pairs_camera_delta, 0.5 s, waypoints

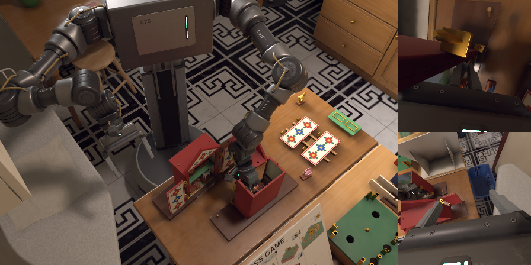R -204 99 1127, 42 87 24, -81 48 -33, 110. L 172 234 1356, 11 86 50, -57 -36 74, 15. Base. Camera 1314, -1 -58 -82

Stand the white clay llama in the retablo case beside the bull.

R: position x=+0 y=+0 z=+0 rotation rx=-0.2 ry=-0.2 rz=-0.3 | L: position x=+1 y=-3 z=+3 rotation rx=+1.3 ry=-0.6 rz=+0.4 grip=-6 | base forward=+0 left=+0 turn_left=+0.0
